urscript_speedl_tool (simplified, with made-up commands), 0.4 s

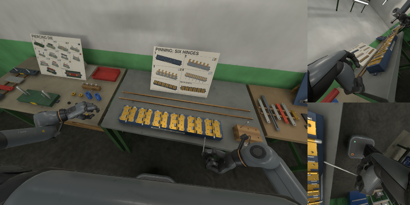R 228 597 128, -86 35 38, 12 86 -50, 0, tips 17 36 108, 25 55 109, 6 44 63, -14 42 56. L -329 581 350, 55 77 32, -67 64 -38, 15, tips 17 -24 108, 26 -68 109, 6 -44 75, -13 -40 67. Base. Head 6 54. Camera 676, 0 81 59, 100 0 0

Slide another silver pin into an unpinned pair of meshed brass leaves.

right: speedl(in_tool([0.002, 0.038, 0.046, -0.42, -0.08, -0.53]), a=5)
right: rq_move(255)
right: set_thumb([0.000, 0.000, 0.000])
right: set_index([0.000, 0.000, 0.000])
right: set_middle([0.000, 0.000, 0.000])
right: set_ring([0.000, 0.000, 0.000])
left: speedl(in_tool([0.000, 0.000, 0.000, 0.00, 0.00, 0.00]), a=5)
left: rq_move(213)
left: set_thumb([0.000, 0.000, 0.000])
left: set_index([0.000, 0.000, 0.000])
left: set_middle([0.000, 0.000, 0.000])
left: set_ring([0.000, 0.000, 0.000])
set_base([0.000, 0.000, 0.000])
set_head([0.00, 0.00])
